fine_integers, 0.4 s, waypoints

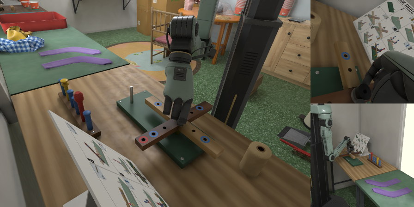R 77 437 88, 3 -1 -100, -23 97 -2, 18, tips 22 31 129, 24 82 130, 8 53 84, -14 50 75. Base. Camera 23 869 448, 23 -77 -59, -94 -32 5
7693,43659,8781,-3593,30875,-184,1759,2203,3095,12852,2399,8184,13030,789,5343,8373,-1351,4998,7504,0,0,0

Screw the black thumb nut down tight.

7706,43675,8802,-3582,30865,-185,917,532,3657,12868,3910,7415,13057,791,5343,8385,-1354,4996,7514,11,0,-1
